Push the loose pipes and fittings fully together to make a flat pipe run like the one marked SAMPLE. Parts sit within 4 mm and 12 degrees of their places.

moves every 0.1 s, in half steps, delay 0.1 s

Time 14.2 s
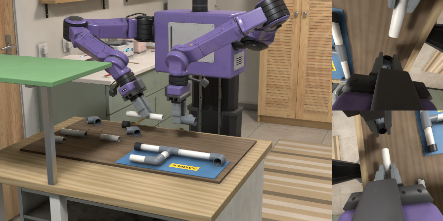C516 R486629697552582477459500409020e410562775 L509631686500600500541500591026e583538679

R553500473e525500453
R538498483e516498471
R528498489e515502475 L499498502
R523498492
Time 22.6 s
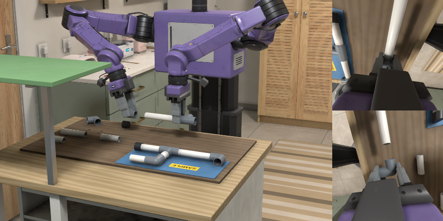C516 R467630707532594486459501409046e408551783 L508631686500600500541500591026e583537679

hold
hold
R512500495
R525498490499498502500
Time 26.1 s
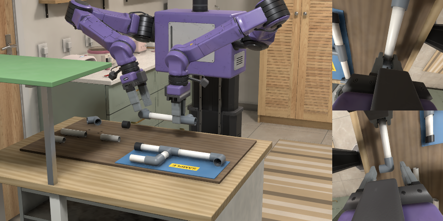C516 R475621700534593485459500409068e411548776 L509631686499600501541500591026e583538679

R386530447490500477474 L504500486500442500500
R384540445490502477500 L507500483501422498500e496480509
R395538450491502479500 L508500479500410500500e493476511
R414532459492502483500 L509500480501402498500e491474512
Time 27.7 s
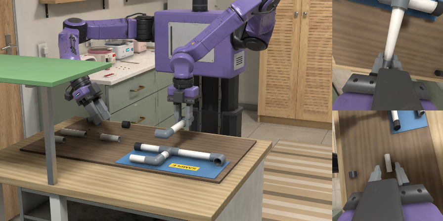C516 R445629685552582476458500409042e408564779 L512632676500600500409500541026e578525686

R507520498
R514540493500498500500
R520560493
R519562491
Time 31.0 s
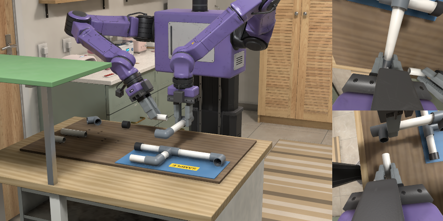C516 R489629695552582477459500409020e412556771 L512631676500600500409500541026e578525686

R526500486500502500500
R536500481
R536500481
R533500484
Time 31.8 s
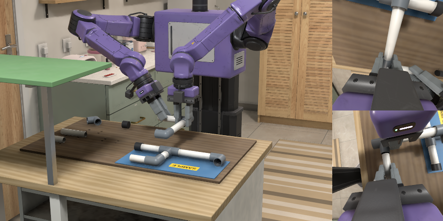C516 R499629690552582477458500409020e418555762 L512632676500600500409500541026e578525686

R519498492 L495498503501496502500
R521496491497500497500 L490496506
R523498492 L490496506501496502500
R525498490499500496500 L488498505501496504500
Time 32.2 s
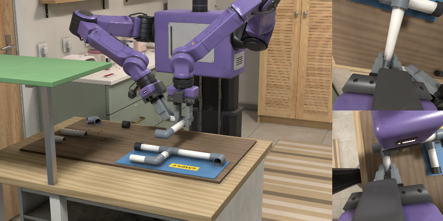C516 R501629689552582476458499409020e419555760 L512632676500600500409500541026e578525686

R525498490499500496500 L488498505501494504500
L488498505
L488496507
R509498498 L492498506501498502500
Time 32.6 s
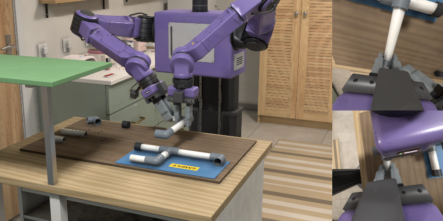C516 R503629688552582476458500409020e421555759 L512632676500600500408500540027e578525686

R504500501499500498500 L497498503499500502500
R502500501
hold
L499500502501500502500
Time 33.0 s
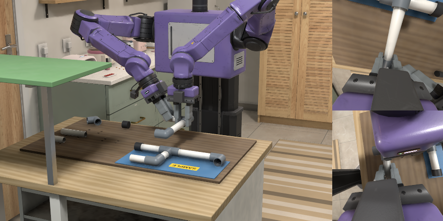C516 R503629688552582476458500409020e420554759 L512632676500600500409500540027e577525686

hold
hold
L498498501
R502500501500500500522
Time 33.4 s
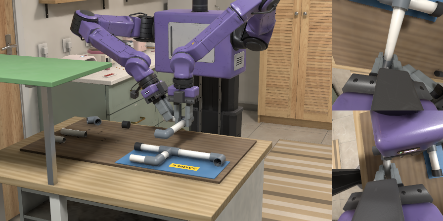C516 R503629688552582476458500409020e420555759 L512632676500600500409500541027e578525686

hold
L500500500500500500500
hold
R498484501
R493458502
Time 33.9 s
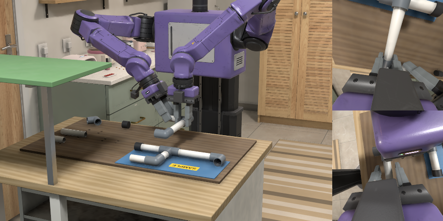C516 R503629688552582476458500409042e421554759 L512632676500600500409500541027e578525686

R477438510502514501526
R450438526503538505500e479428556
R421458541506566508500e483404574
R401484554508586510500e496390579 L499498502
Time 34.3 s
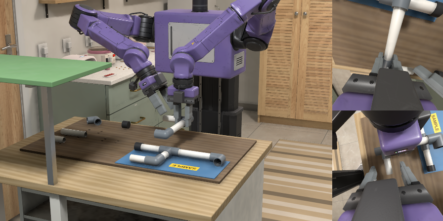C516 R497620691547583470447500415068e418543767 L512632676500600500409500541027e578525686

R390508562512598509500e514390572
R388520565514604510500e521406561
R385522567514606508500e519430553
R385522569515606506500e515450545
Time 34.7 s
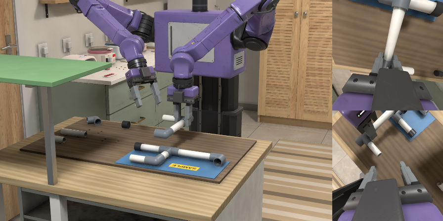C516 R479620702520588456409500459068e420527779 L512632676500600500409500541027e578525686

R384522573516608502500e513462538
R385524575518608501500e510470534
R384524577517608498500
R388524578518606496500
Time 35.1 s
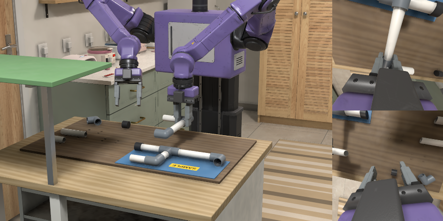C516 R459624714492592461403501523068e421521787 L512632676500600500409500541027e578525686

R390522579516606494500e504484530
R395522578515604491500e500490531
R405520570510596492500e496494530
R420516560508580492500e495498528
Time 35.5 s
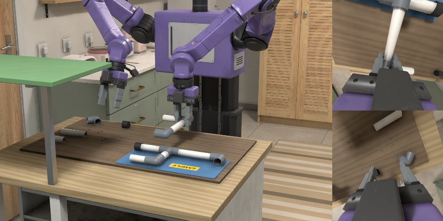C516 R440628727477595480435501576068e421519793 L512631676500600500409500541027e578525686

R446510541505556495500e497498518
R469506523505530497500
hold
hold
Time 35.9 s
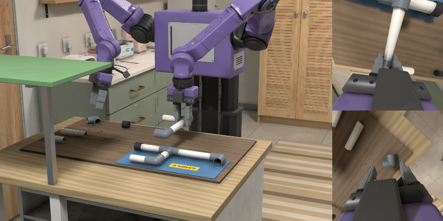C516 R431630734476597490462500592068e420519796 L512632676500600500409500541027e578525686

hold
hold
R498520499
R496542499
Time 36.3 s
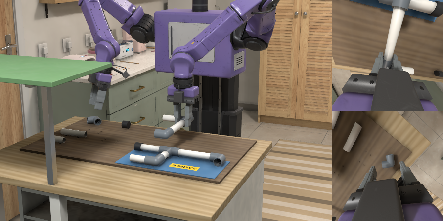C516 R431630734476597490462500593068e420519795 L512632676500600500409500541027e578525686

R494562498e488528460
R492564498500502500500e486534459
R496558499e486534465
R498546501e489526470
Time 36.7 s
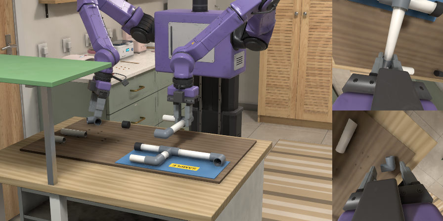C516 R430640734476597491463499593068e418525788 L512632676500600500409500541027e578525686

R499528502
R502512501498500499460
R500502500498500499460
R500500500500500500460
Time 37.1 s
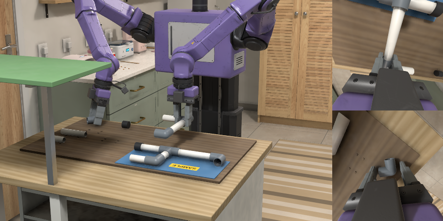C516 R429645734476597490463500593051e417527785 L512632676500600500409500541027e578525686

R500500500500500500490
R500500500500500500490
R500500500500500500490
R500496500
R500472500
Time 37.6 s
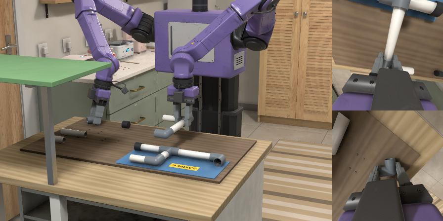C516 R429645734476597491463500593046e417527785 L512632676500600500409500541027e578525686

R505448497500494500500
R525434484500468500500e511472538
R548440467500440500500e505484528
R567460451500414500500e498502508
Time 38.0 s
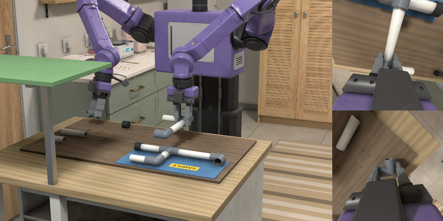C516 R433635731478597487449500586046e419522791 L512632676500600500409500541027e578525686

R574480445500402500500e492514490
R579494444500398500500e489522479
R581496445500396500500e491526473
R583496445501396498500e492528469
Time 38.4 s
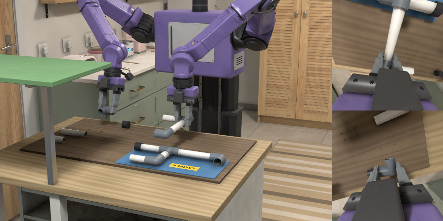C516 R446633722488597477409499541046e418525788 L512632676500600500409500541027e578525686

R584496448501396498500e493530465
R584496448499396498500e492534461
R584496450499396498500e495538455
R584496450499396498500e496544451
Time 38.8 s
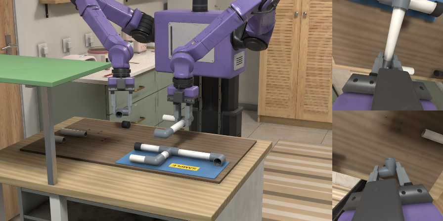C516 R461632713505597475402499479046e417530781 L512631676500600500409500541027e578525686

R581496451501396498500e500548446
R581496451500398500500e503554441
R576496454500402500500
R566498462499416498500
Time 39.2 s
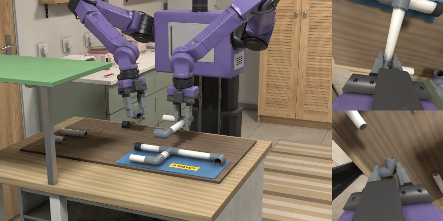C516 R475631704518597483433500426046e418539770 L512632676500600500409500541027e578525686

R551498472499434498500 L502498501
R531498483499460498500 L502498501500502500500
hold
hold
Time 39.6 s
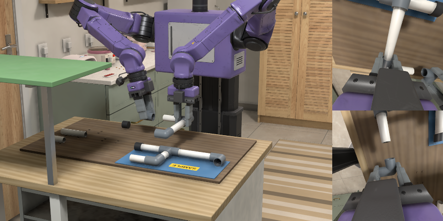C516 R482631700523597489458500409046e420543764 L512631676500600500409500541027e578525686

hold
R511498497
R523498490
R535496486
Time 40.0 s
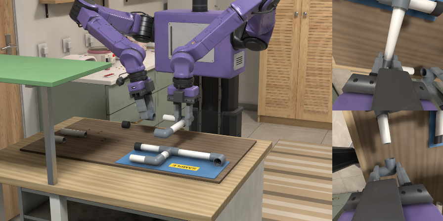C516 R484631700524597489459500409046e421543763 L512631676500600500409500541026e578525686

R535496484499500502500
R533496486
R528498489e518502478
R523500490
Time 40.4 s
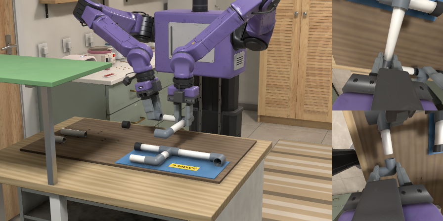C516 R490630697523597489459500409046e425542759 L512631676500600500409500541026e578525686

R521500491 L498500501500498500500
R519500491501500498500 L495500503
R519500492 L495498503501496502500
R519498491499500498500 L493498504
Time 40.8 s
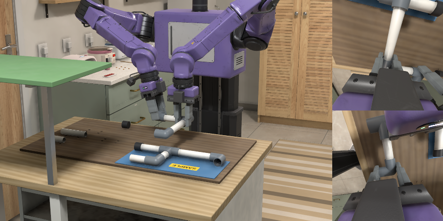C516 R493630696523597490458500409046e427542756 L512632676500600500409500541027e577525686

R521498491 L490498506
R525498490497498495500 L488496505501496502500
R525498490 L488496505501494502500
hold
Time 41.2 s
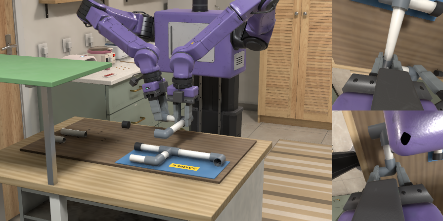C516 R495630695523597489459500409046e429542755 L512631676501600500409500540027e577525686

hold
R509498498499500498500 L492498506501498504500
R504500501 L497498503501500502500e507506498
R502500501500500500500 L497498503499502502500e507506498
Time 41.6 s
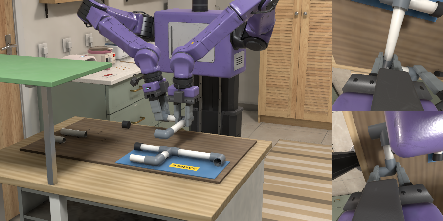C516 R495630695523597489458500409046e429542755 L512631676500600500409500540027e578525686

R502500501 Le505504497
R502500501500500500500 L498498501
hold
hold
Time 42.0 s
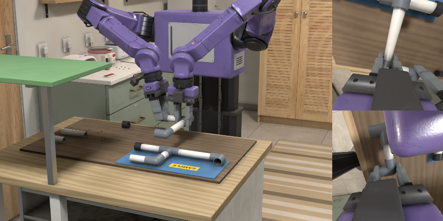C516 R495630695523597489458500409046e429542755 L512631676500600500409500541027e578525686

R502500501500500500522
hold
hold
hold
R500496500
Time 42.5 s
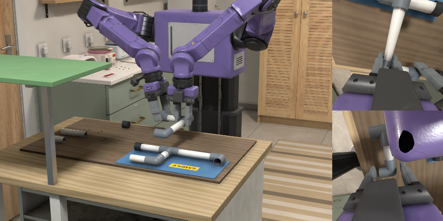C516 R496630694523597489458500409068e429542754 L512631676500600500409500541027e578525686

R498472501
R491444502501500498500e486482523
R462434504499500496500e464486544
R430444508496500493500 L501500502500496500500
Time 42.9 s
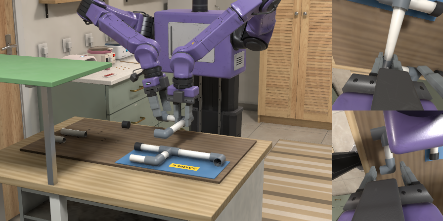C516 R494623695524597489458500409068e427540758 L512631676500600500409500541027e578525686

R396472510495500488500 L505504505500478500500
R380496510493500486474 L509508506500456500500
R371514509495500486500e430550585 L516512510500432500500
R371518509495500486500 L520516511500416500500
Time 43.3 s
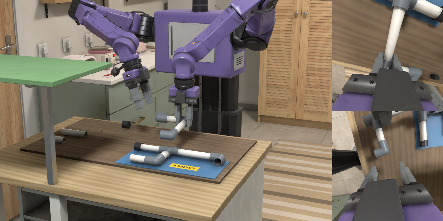C516 R474620696531594486458500409042e414544772 L513633677500600500402500520027e577523687

R371520509495500486500 L524518512500406500500e474472526
R373518510493500486500 L526518513500404500500e472472528
R371518509493500488500 L525518515500404500500e470474529
R372518507493500488500 L525518515502404501500
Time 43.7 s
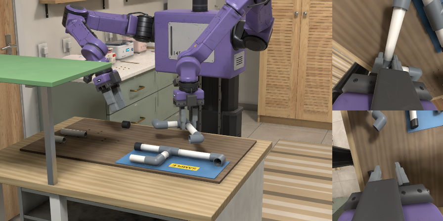C516 R451623698539590482458500409042e407553786 L518636680500600500407500463027e572518692

R372518507493500488500 L525518515502402499500
R372518507493500486500 L524518512500404500500
R373518510493500486500 L522526510501416498500e458490526
R378516509495500486500 L516534508498432499500e459502514
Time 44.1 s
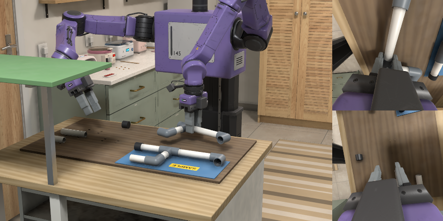C516 R429626699547586479459500409042e404559792 L522640682500600500443500418027e564514698

R395514507494500490500 L511536507500458500500e467512501
R418510503496500493500 L505532503
R451508504 L504520501
L502510501
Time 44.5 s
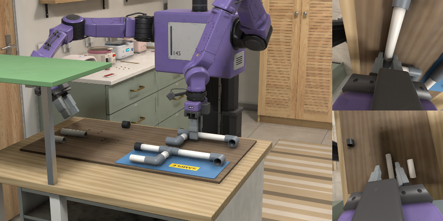C516 R413629700552582477459500409042e404562792 L523646683500600501459500409027e559516698

hold
hold
hold
R507520496
